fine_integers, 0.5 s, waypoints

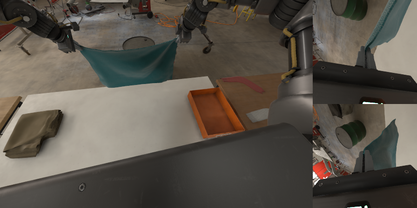R 732 -275 455, 61 4 -79, -79 10 -60, 3. L 766 284 454, 61 -10 -79, -79 0 -61, 3. Base. Head -12 58. Camera 119 -14 777, 52 -11 -85, -21 -98 0
73223,-27528,45490,-17352,19020,-5505,273,76559,28427,45446,-18431,19103,-7361,271,0,0,0,-2091,10107

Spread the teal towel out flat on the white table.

73567,-27604,45523,-17273,18904,-5651,0,76942,28475,45560,-18388,19045,-7427,37,-1,0,-2,-2070,10107
